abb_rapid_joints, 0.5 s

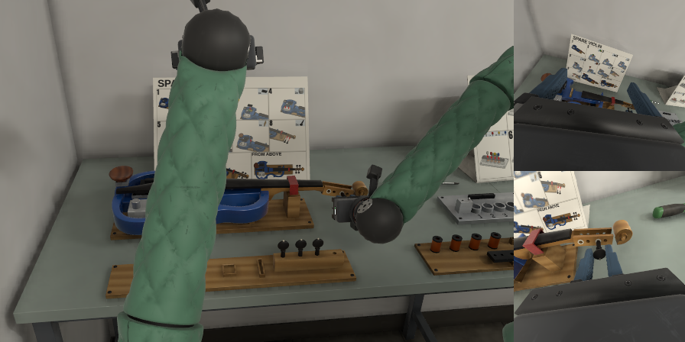R joints 93 15 -128 107 -157 97 133, 797 -23 919, 87 -35 -36, -38 -93 0, 22. L joints 39 38 -9 123 -131 75 16, 805 291 1283, 85 -39 -36, -40 -92 6, 110. Torso joints 742. Base. Camera 76 621 1503, 77 -43 -47, -48 -88 1
T_ROB_R: MoveAbsJ [93.1,15.1,-127.7,107.2,-157.1,97.3,133.3], vmax, fine, tool0;
T_ROB_R: g_MoveTo 22.2;
T_ROB_L: MoveAbsJ [38.7,37.8,-9.0,122.6,-131.4,74.8,16.2], vmax, fine, tool0;
T_ROB_L: g_MoveTo 110.0;
Set_torso [742.1];
Set_base [0.0,0.0,0.0];

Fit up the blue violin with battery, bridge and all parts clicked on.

T_ROB_R: MoveAbsJ [92.9,15.4,-127.5,106.8,-157.6,97.0,132.9], vmax, fine, tool0;
T_ROB_R: g_MoveTo 0.2;
T_ROB_L: MoveAbsJ [38.8,37.8,-9.1,122.5,-131.4,74.8,16.2], vmax, fine, tool0;
Set_base [0.0,-0.2,0.0];
